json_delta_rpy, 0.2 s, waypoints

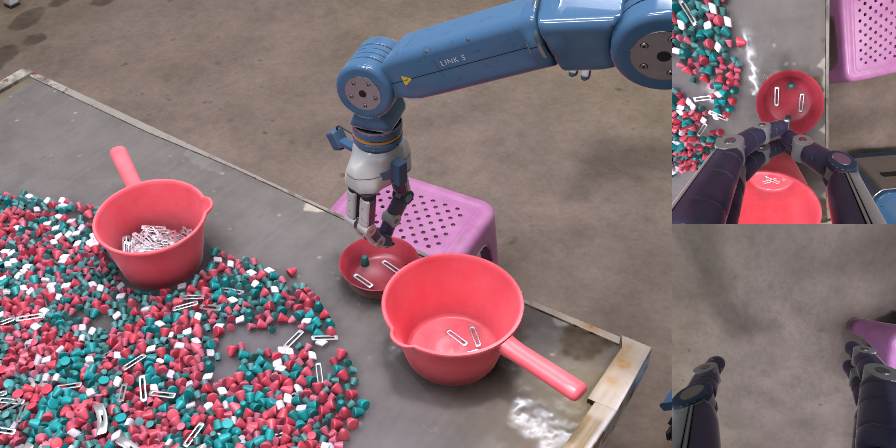R 659 -225 22, 0 0 -100, 0 100 0, 126, tips 0 -75 146, 12 74 147, -12 74 147. L 638 444 104, 1 1 -100, -16 -99 -1, 0, tips 0 5 144, 12 -4 146, -12 -4 146. Camera 89 1127 891, 51 -55 -66, -78 -62 -8

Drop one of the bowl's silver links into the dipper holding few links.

{"right": {"position": {"x": -0.1, "y": 0.0, "z": 0.1}, "rotation": {"roll": 0.0, "pitch": -0.1, "yaw": 0.0}}, "left": {"position": {"x": -84.2, "y": 28.6, "z": 24.6}, "rotation": {"roll": 0.0, "pitch": 0.3, "yaw": 0.0}, "thumb": {"thumb_x": 0.0, "thumb_y": -24.1, "thumb_z": -15.1}, "index": {"index_x": 0.0, "index_y": 19.7, "index_z": -11.0}, "middle": {"middle_x": 0.0, "middle_y": 19.7, "middle_z": -11.0}}}
